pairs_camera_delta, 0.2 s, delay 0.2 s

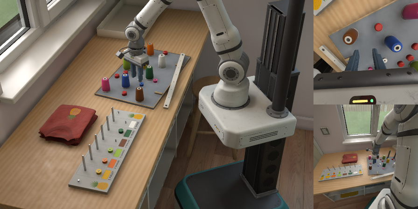R -87 -126 1965, 2 80 59, -73 -40 56, 31. Base. Camera 1176, -2 -80 -60

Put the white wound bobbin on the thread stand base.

position x=+10 y=-14 z=+75 rotation rx=+0.1 ry=-13.2 rz=-9.8
